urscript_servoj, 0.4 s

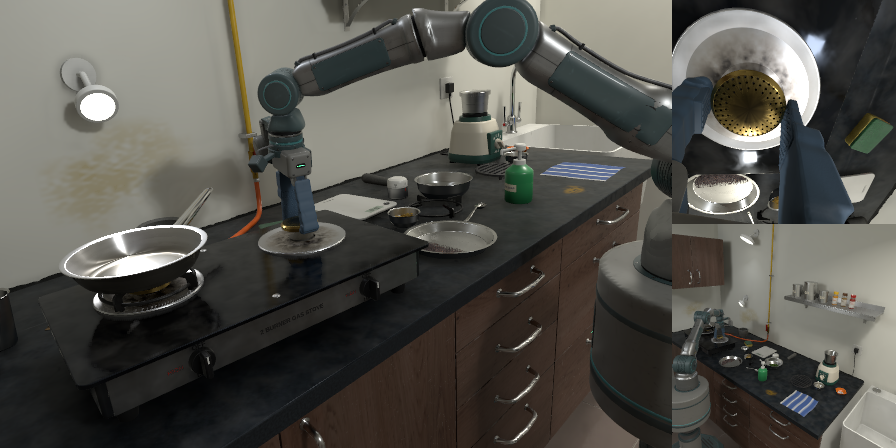R joints -35 47 58 -6 70 143, 633 396 133, 12 -4 -99, 96 -26 13, 72. Torso joints 134. Base. Camera -131 975 435, 70 -64 -32, -69 -72 -9
servoj([-0.6169, 0.8273, 1.0173, -0.1113, 1.2166, 2.4891])
rq_move(52)
set_torso([0.134])
set_base([0.000, 0.000, 0.0000])

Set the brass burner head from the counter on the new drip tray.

servoj([-0.6177, 0.8376, 1.0423, -0.1133, 1.1847, 2.4936])
rq_move(24)
set_base([0.000, 0.000, 0.0001])
